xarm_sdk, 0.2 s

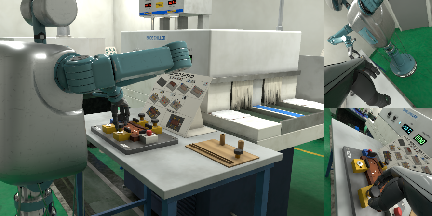R 362 -61 86, 0 0 -100, 94 33 0, 39, tips 15 20 124, 23 74 125, 6 74 125. L 419 423 152, 0 0 -100, 43 90 0, 64, tips 15 -7 124, 21 -87 126, 4 -86 125. Base. Camera -454 -997 442, 74 64 -23, 66 -75 1
right.set_servo_cartesian([361.7, -60.9, 86.4, 179.9, 0.1, 109.5])
right.set_gripper_position(343)
right.move_thumb(14.7, 20.2, 124.2)
right.move_index(23.4, 74.3, 125.4)
right.move_middle(6.1, 73.8, 125.3)
left.set_servo_cartesian([418.8, 422.6, 152.4, 180.0, -0.2, 154.5])
left.set_gripper_position(570)
left.move_thumb(15.0, -6.9, 124.4)
left.move_index(21.1, -86.6, 125.7)
left.move_middle(3.9, -86.1, 125.2)
base.move(0.0, 0.0, 0.0)

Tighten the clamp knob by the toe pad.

right.set_servo_cartesian([362.3, -61.8, 85.4, 180.4, 0.2, 127.0])
right.set_gripper_position(347)
right.move_thumb(14.8, 19.8, 124.2)
right.move_index(23.4, 73.8, 125.4)
right.move_middle(6.1, 73.9, 125.2)
left.set_servo_cartesian([418.8, 422.8, 152.3, 180.0, -0.2, 154.5])
left.set_gripper_position(572)
left.move_index(21.2, -87.0, 125.8)
left.move_middle(3.9, -85.7, 125.3)
